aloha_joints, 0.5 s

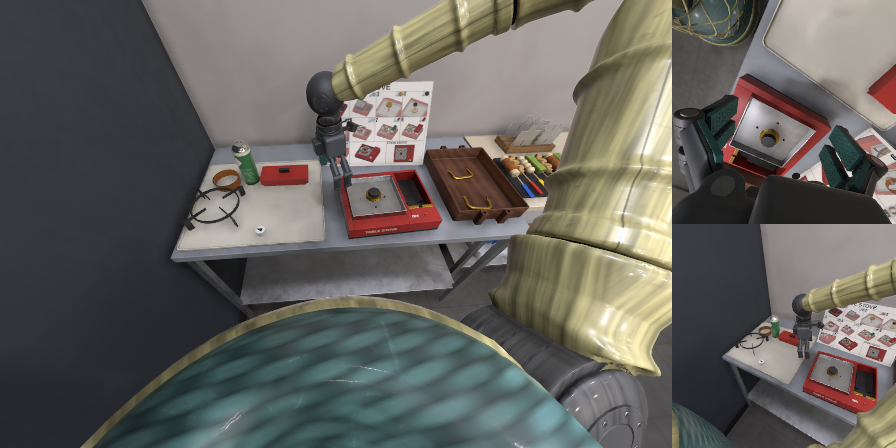R joints 137 36 40 119 -65 -65 -33, 629 -179 205, -1 -9 -100, 100 7 -2, 112. Torso joints 615. Head -17 53. Camera 122 -23 655, 58 -18 -80, -30 -95 0
[2.391, 0.624, 0.704, 2.081, -1.131, -1.128, -0.583, 1.00, 0.615, -0.303, 0.920]

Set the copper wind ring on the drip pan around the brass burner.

[2.274, 0.417, 0.862, 1.862, -1.030, -1.153, -0.677, 1.00, 0.614, -0.303, 0.919]
